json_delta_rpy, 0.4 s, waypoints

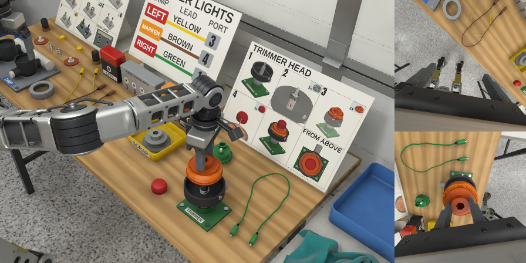R 216 -690 196, 0 0 -100, -99 17 0, 39. L 398 -67 296, 0 0 -100, 0 -100 0, 110. Camera -535 -872 981, 72 19 -67, 26 -97 0

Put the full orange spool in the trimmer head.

{"right": {"position": {"x": -0.4, "y": -0.8, "z": -3.7}, "rotation": {"roll": -0.2, "pitch": 0.1, "yaw": 0.0}, "grip": 0.26}, "left": {"position": {"x": 0.1, "y": 0.5, "z": 0.0}}}
